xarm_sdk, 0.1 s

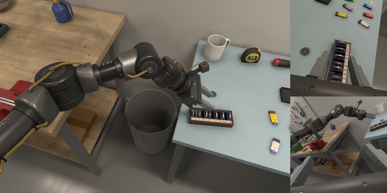R 440 -91 232, 14 99 -7, 93 -15 -34, 110. L 776 366 101, 64 -41 -64, -54 -84 0, 42. Camera 412 110 708, 24 51 -83, 89 -45 -2
right.set_servo_cartesian([439.6, -91.5, 232.4, -101.7, -69.8, 3.2])
right.set_gripper_position(850)
left.set_servo_cartesian([776.1, 365.7, 101.4, 179.9, -49.9, -32.3])
left.set_gripper_position(326)

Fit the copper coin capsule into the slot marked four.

right.set_servo_cartesian([439.7, -91.7, 232.4, -101.7, -69.8, 3.2])
left.set_servo_cartesian([778.8, 361.0, 89.2, 179.9, -49.8, -32.8])
